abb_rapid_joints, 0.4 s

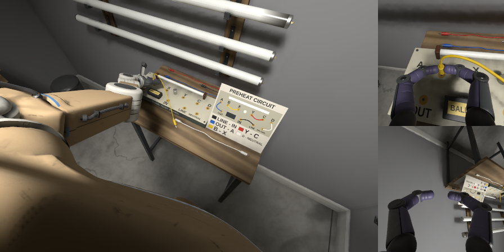R joints 84 94 -103 139 -35 -22 5, 344 -348 989, 58 27 -76, -42 91 0, 25, tips 0 -21 130, 0 20 130. L joints 51 6 94 42 -6 -40 5, 585 554 827, 81 14 -57, 16 -99 -2, 7, tips 0 12 129, 0 -11 130. Torso joints 565. Base. Head 31 56. Camera 78 36 1422, 48 28 -83, 51 -86 0
T_ROB_R: MoveAbsJ [84.5,94.4,-103.0,139.2,-35.4,-22.4,4.6], vmax, fine, tool0;
T_ROB_R: g_MoveTo 24.6;
T_ROB_R: Set_thumb [0.0,-20.9,129.8];
T_ROB_R: Set_index [0.0,20.3,130.3];
T_ROB_L: MoveAbsJ [50.9,6.1,94.1,42.1,-5.9,-40.1,4.9], vmax, fine, tool0;
T_ROB_L: g_MoveTo 6.6;
T_ROB_L: Set_thumb [0.0,12.4,129.4];
T_ROB_L: Set_index [0.0,-10.9,130.0];
Set_torso [564.6];
Set_base [0.0,0.0,0.0];
Set_head [30.6,56.0];

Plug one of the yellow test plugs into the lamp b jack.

T_ROB_R: MoveAbsJ [84.5,94.3,-103.0,139.2,-35.5,-22.5,4.7], vmax, fine, tool0;
T_ROB_R: g_MoveTo 25.1;
T_ROB_R: Set_thumb [0.0,-21.2,130.6];
T_ROB_R: Set_index [0.0,20.9,130.6];
T_ROB_L: MoveAbsJ [50.1,7.8,94.6,38.2,-6.5,-38.0,4.7], vmax, fine, tool0;
T_ROB_L: g_MoveTo 0.0;
T_ROB_L: Set_thumb [0.0,4.2,124.1];
T_ROB_L: Set_index [0.0,0.9,124.0];
Set_base [0.0,-0.2,0.0];
